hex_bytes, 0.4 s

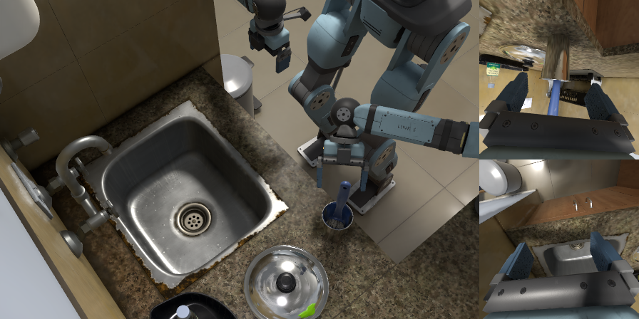R 25 1058 914, 0 100 0, 62 0 -79, 94. L 192 1171 590, -7 63 -77, 99 -5 -14, 94. Camera 2151, -4 87 49, 100 5 0

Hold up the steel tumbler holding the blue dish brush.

80080080080080080000093B7718C476E6AF6E6000
